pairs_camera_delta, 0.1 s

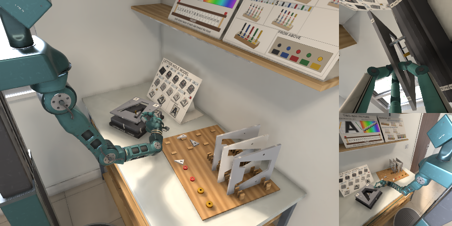R -139 9 1375, -51 -52 69, -76 64 -8, 1, tips 0 -6 152, 13 8 152, -5 3 151. Base. Camera 1713, 1 -83 -55

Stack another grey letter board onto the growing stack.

position x=+0 y=+0 z=-1 rotation rx=+0.2 ry=-0.1 rz=+0.1 grip=+42 thumb thumb_x=+0 thumb_y=+32 thumb_z=-25 index index_x=-39 index_y=-22 index_z=-36 middle middle_x=+35 middle_y=-21 middle_z=-37 | base forward=+0 left=+0 turn_left=+0.0
